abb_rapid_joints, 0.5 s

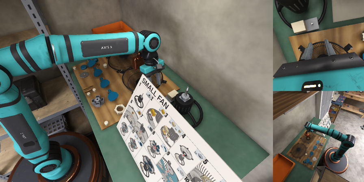R joints 4 6 96 -16 76 -93, 717 -102 89, 2 -26 -96, -100 -4 -1, 40. Base. Camera 385 -523 637, 31 59 -74, 86 -51 -5
MoveAbsJ [3.8,5.8,96.2,-15.6,76.1,-92.5], vmax, fine, tool0;
g_MoveTo 40.0;
Set_base [0.0,0.0,0.0];

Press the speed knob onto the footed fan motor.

MoveAbsJ [-9.3,-0.4,103.0,-15.3,76.1,-92.8], vmax, fine, tool0;
g_MoveTo 40.2;
Set_base [0.1,0.1,0.0];
